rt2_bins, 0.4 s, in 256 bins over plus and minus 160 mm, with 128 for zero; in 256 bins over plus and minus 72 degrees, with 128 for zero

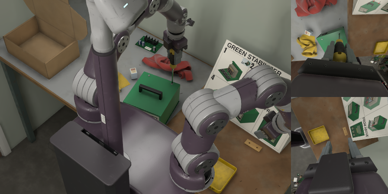R 429 -250 1099, 27 42 -87, 96 -19 21, 54. L 519 209 1091, 1 0 -100, -27 -96 0, 33. Base. Camera -528 -502 2313, 50 41 -76, 63 -77 0

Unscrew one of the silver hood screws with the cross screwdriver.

0 128 128 128 128 128 128 108 127 127 130 129 128 52 255 128 128 128
